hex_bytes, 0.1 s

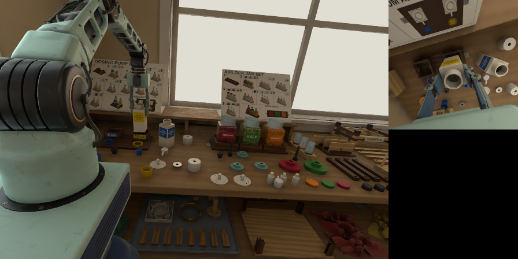R -253 264 926, 1 100 0, 100 -1 2, 55. Base. Camera 1289, 3 35 94, 100 -8 0

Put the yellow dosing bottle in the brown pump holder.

80F810810800800800ABC800800800
